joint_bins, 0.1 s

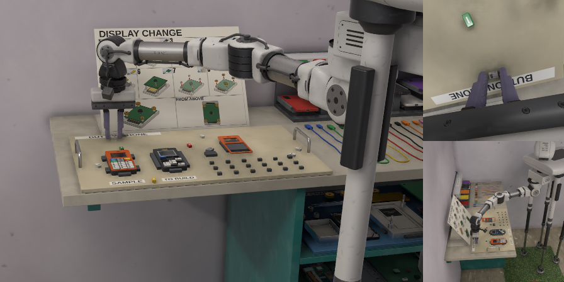R joints 15 91 -96 46 -85 86 -118, 924 97 27, 0 0 -100, 52 86 0, 21. Torso joints 645. Base. Camera -525 1120 633, 68 -65 -33, -68 -73 3

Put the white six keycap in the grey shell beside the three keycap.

128 128 128 128 128 128 129 21 128 128 128 128
